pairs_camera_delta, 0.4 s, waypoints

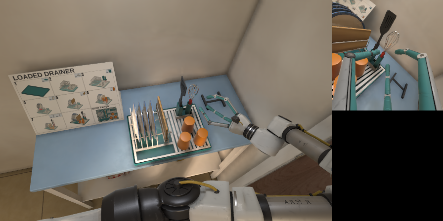R 177 -26 872, -65 -49 58, 75 -55 38, 52, tips 0 -33 199, 28 16 200, -28 16 200. Base. Camera 899, 5 -54 -84

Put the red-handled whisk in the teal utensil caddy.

position x=+8 y=-31 z=-62 rotation rx=-5.3 ry=+3.9 rz=-3.3 grip=+8 thumb thumb_x=+0 thumb_y=-3 thumb_z=+0 index index_x=+4 index_y=+2 index_z=+0 middle middle_x=-4 middle_y=+2 middle_z=+0 | base forward=+0 left=+0 turn_left=+0.0
